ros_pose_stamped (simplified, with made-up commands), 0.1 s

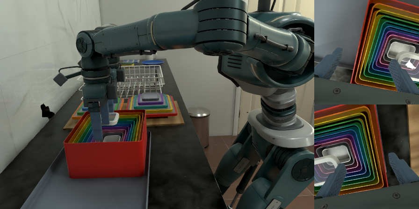R 521 79 144, 0 -1 -100, -3 -100 1, 79. L 525 256 145, 0 2 -100, -2 -100 -2, 86. Base. Camera 394 864 415, -2 -94 -33, -100 3 -3
right_pose: {position: {x: 0.5214, y: 0.0788, z: 0.1443}, orientation: {x: 1.000, y: -0.013, z: -0.001, w: 0.007}}
right_gripper: {position: 0.0787}
left_pose: {position: {x: 0.5251, y: 0.2563, z: 0.1447}, orientation: {x: -1.000, y: 0.010, z: 0.000, w: 0.009}}
left_gripper: {position: 0.0864}
base: {forward: 0.0000, left: 0.0000, turn_left: 0.000}

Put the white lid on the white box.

right_pose: {position: {x: 0.5204, y: 0.0816, z: 0.1406}, orientation: {x: 1.000, y: -0.015, z: -0.002, w: -0.001}}
right_gripper: {position: 0.0798}
left_pose: {position: {x: 0.5245, y: 0.2512, z: 0.1406}, orientation: {x: -1.000, y: 0.014, z: -0.001, w: 0.001}}
left_gripper: {position: 0.0875}
base: {forward: 0.0000, left: -0.0002, turn_left: 0.000}
